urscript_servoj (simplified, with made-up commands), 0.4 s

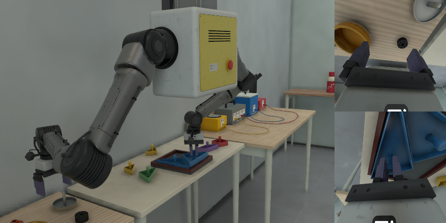R joints 6 67 -61 116 39 -60 -70, 243 -355 829, 0 1 -100, 82 58 0, 14. L joints -7 43 -9 114 41 -95 22, 346 383 905, 0 0 -100, 0 -100 0, 94. Torso joints 495. Base. Camera -602 995 1357, 59 -79 -19, -81 -59 -4
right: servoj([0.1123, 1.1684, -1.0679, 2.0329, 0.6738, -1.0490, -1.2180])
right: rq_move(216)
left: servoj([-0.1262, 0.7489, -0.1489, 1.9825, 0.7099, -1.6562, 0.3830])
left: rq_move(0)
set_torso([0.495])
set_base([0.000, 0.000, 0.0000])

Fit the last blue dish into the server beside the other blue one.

right: servoj([0.1039, 1.1360, -1.0780, 1.9952, 0.6483, -1.0360, -1.2183])
right: rq_move(234)
set_base([0.000, 0.000, 0.0001])
